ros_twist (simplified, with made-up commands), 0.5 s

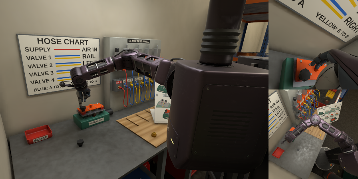R 526 -449 158, -1 1 -100, 17 -99 -1, 57, tips 13 4 105, 20 74 106, 5 75 105, -8 34 55, -18 33 50. Base. Camera 203 325 497, 4 -95 -30, -100 -5 4

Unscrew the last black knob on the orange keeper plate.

twist: {linear: {x: 0.010, y: -0.028, z: -0.056}, angular: {x: 0.00, y: -0.01, z: -0.96}}
gripper: {position: 0.040}
thumb: {thumb_x: 0.000, thumb_y: 0.011, thumb_z: 0.000}
index: {index_x: 0.000, index_y: -0.005, index_z: 0.000}
middle: {middle_x: 0.000, middle_y: -0.005, middle_z: 0.000}
ring: {ring_x: 0.000, ring_y: 0.000, ring_z: 0.000}
little: {little_x: 0.000, little_y: 0.000, little_z: 0.000}
cmd_vel: {linear: {x: 0.000, y: 0.000}, angular: {z: 0.000}}
